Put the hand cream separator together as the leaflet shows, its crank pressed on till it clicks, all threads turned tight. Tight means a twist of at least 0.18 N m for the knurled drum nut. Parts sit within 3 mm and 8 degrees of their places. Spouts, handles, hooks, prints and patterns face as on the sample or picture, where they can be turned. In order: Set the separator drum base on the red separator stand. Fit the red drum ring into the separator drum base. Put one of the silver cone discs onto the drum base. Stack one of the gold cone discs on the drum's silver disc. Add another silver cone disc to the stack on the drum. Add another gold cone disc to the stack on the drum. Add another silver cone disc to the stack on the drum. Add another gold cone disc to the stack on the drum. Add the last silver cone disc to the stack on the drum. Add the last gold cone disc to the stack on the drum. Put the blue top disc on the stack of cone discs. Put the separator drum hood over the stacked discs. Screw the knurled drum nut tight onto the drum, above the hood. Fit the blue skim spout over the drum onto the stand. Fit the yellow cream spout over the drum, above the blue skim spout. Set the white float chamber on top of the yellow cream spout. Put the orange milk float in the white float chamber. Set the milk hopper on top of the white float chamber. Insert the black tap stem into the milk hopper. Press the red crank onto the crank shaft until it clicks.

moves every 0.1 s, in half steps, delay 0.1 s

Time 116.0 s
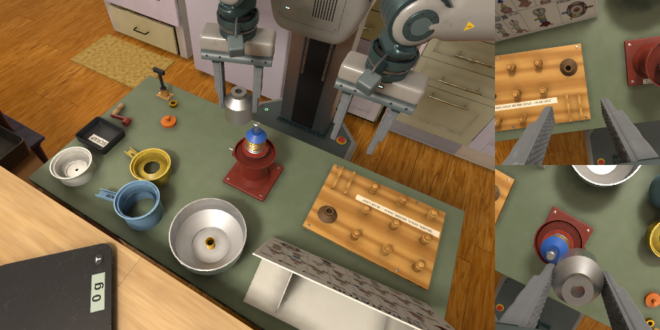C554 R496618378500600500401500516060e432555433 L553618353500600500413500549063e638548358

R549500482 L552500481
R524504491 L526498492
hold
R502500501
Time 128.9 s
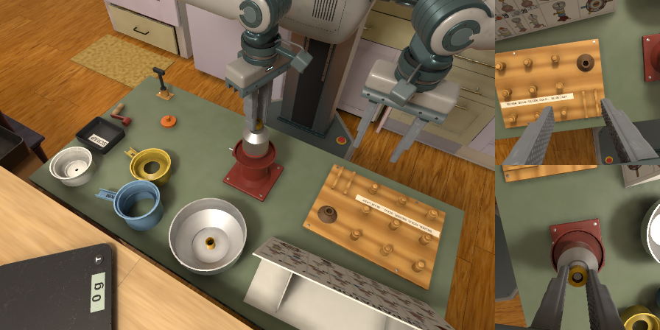C554 R506627373500600500427500431024e439561426 L564618348500600500413500549063e648552361

R499502502500542500500
R499502502500586500500e504484501
R499502502500622500500
R499502502500634500500
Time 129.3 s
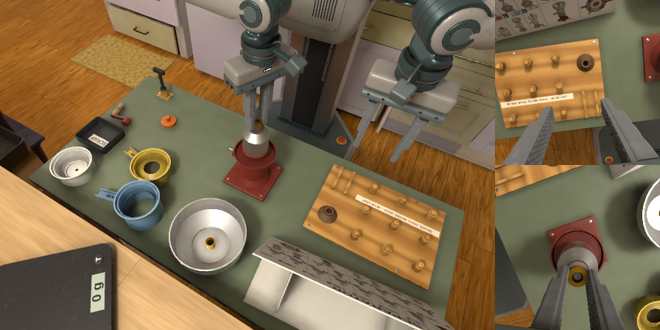C554 R506627373500600500412500453024e439560426 L564618348500600500413500549063e648552361

R498502503500638500500
R498502503500638500500e506474505
R498502503500640500500
R498502503500640500500
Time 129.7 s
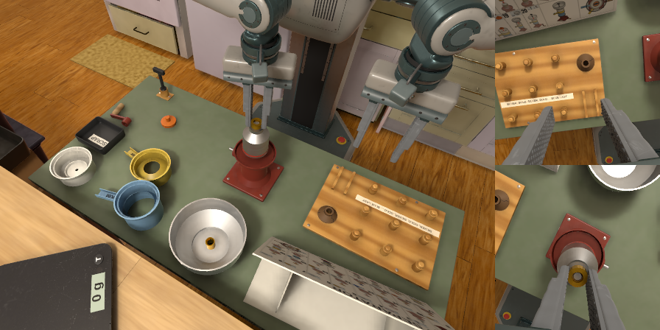C554 R506627373500600500404500528024e440556427 L564618348500600500413500549063e648552361

R498502503500640500500
R498502503500638500500e512468504
R498502503500638500500
R498502503502638501500
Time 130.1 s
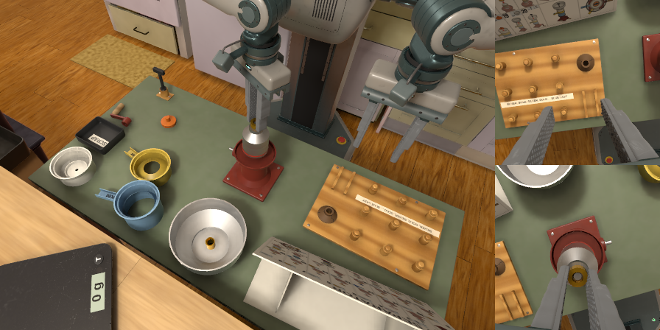C554 R506627373501600500452501588024e441551428 L564618348500600500413500549063e648552361

R498502503502638501500
R498502503502638501500e520464503
R498502503502638501500
R496502505502640501500
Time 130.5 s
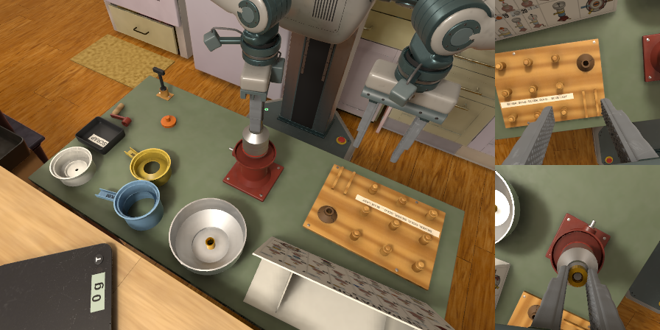C554 R506627373501600500528500596024e443545429 L564618348500600500413500549063e648552361

R496502505502640501500
R496502505502640501500
R496500505502638501500e529458504
R498500506502638501500
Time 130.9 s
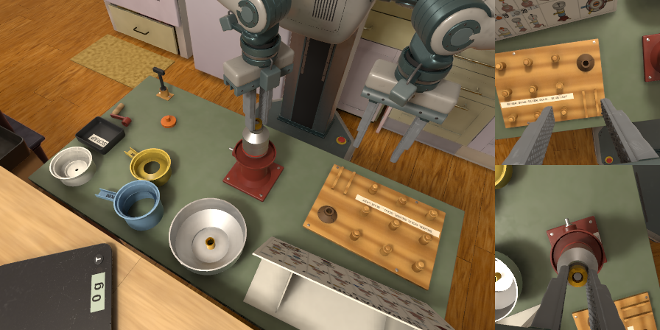C554 R506627373501600500588500548024e446539431 L564618348500600500413500549063e648552361

R499500504502638501500
R499500504502638501500
R499500504502638501500e544456505
R499500504502638501500
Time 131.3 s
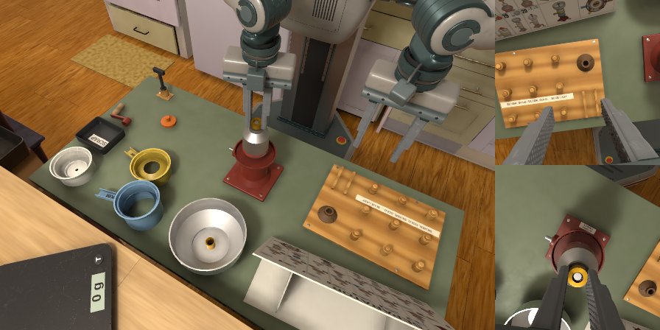C554 R506627373501600500596499472024e450531432 L564618348500600500413500549063e648552361

R499500504502638501500
R499500504502638501500
R499500504502636501500
R499500504502636501500
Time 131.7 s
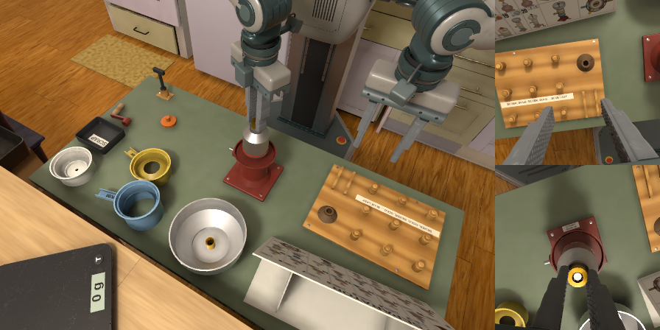C554 R506627373500600500548500412024e458523434 L564618348500600500413500549063e648552361

R499500504502636501500e566456505
R499500504502638501500
R499500504502638501500
R499500504502630501500
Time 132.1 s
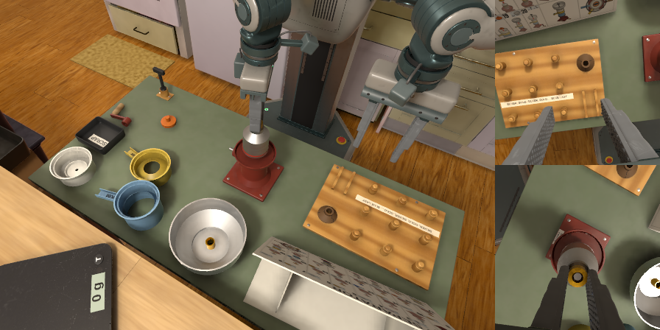C554 R506627373500600500472500404024e468515436 L564618348500600500413500549063e648552361

R498500503500594500500
hold
hold
hold
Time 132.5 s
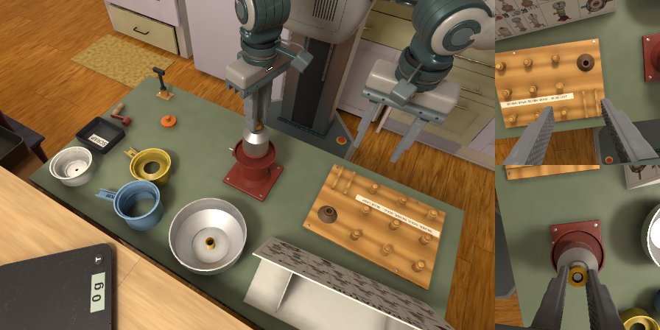C554 R506627373500600500429500430024e477510437 L564618348500600500413500549063e648552361

R499500504502500501500
hold
hold
hold
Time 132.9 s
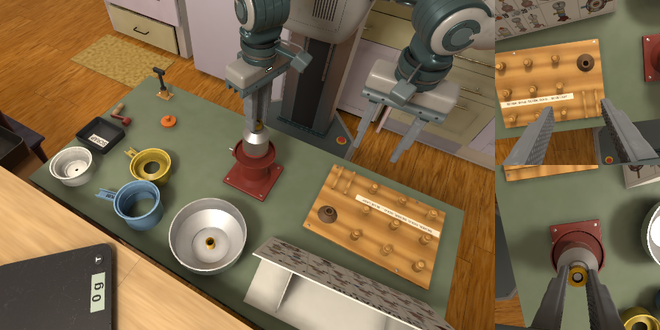C554 R506627373500600500428500430024e477510437 L564618348500600500413500549063e648552361

R498500503502500501513
hold
hold
R500496503500498500500
R500496503500474500500
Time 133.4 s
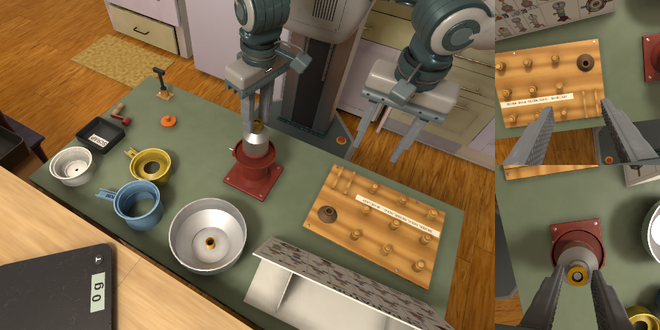C554 R505627373500600500428500431037e477510437 L564618348500600500413500549063e648552361

R500498503500430500500
R500498503500388500500
R499500502498364499500
R499498502498356499500
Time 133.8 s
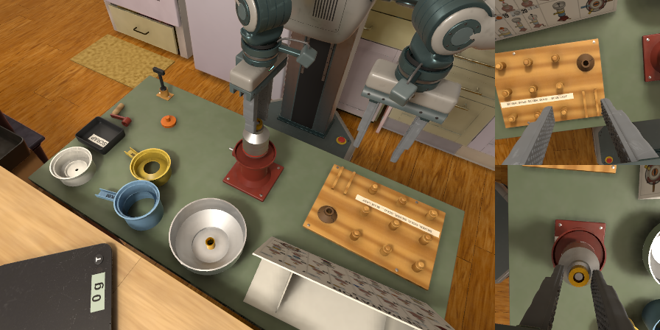C554 R506627373500600501444500417037e473512436 L564618348500600500413500549063e648552361

R499498502500356500500
R499498502500356500500
R499498502500354500500
R499498502500354500500
